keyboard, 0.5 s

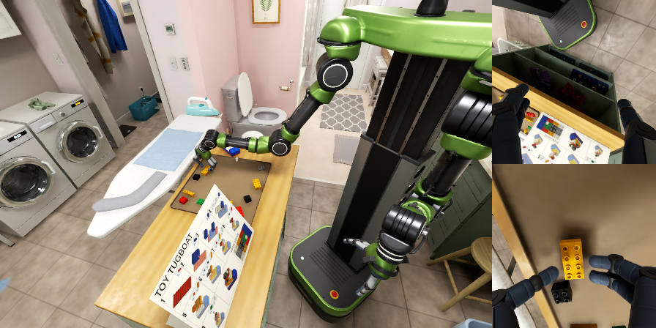R -281 844 969, -2 100 1, 91 3 -42, 39, tips 0 -29 129, 12 28 130, -12 27 130. L 299 716 325, -24 92 31, -6 31 -95, 126, tips 0 75 145, 12 -74 147, -12 -74 147. Base. Camera 880, -4 65 76, 100 6 0

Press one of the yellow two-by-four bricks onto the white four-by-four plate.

R> f12 x15 thumb 0 8 0 index 0 -8 0 middle 0 -8 0
